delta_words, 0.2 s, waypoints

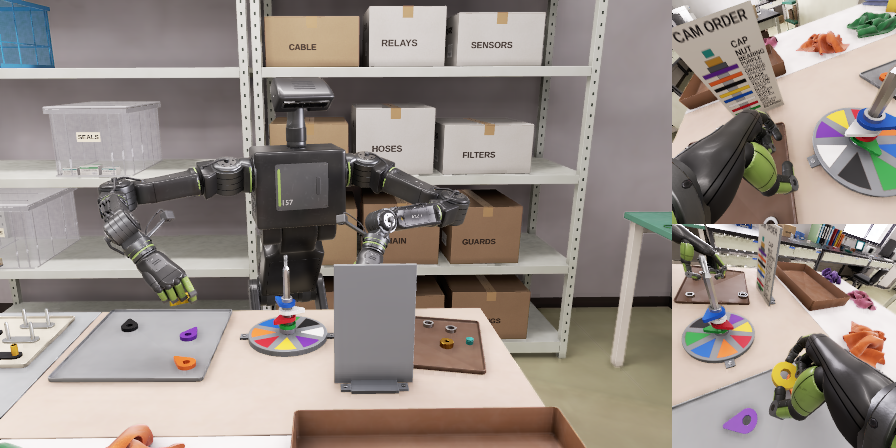R -354 510 1185, 27 93 26, 71 -1 -71, 23, tips 17 20 107, 17 72 108, 6 45 63, -10 43 56, -22 42 51. L 30 543 1259, -38 93 -1, -2 1 100, 21, tips 16 -22 106, 17 -72 107, 6 -43 74, -10 -41 65, -21 -39 59. Base. Camera 642, 0 26 96, 100 0 0

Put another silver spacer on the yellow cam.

R right 41 up 24 away 13 ccw 6 close 16t500504499i501494499m500500501r500500501l500499500 L right 50 down 9 away 4 ccw 5 open 1t500500500i500500501m500500499r500500500l500500500 B500500500
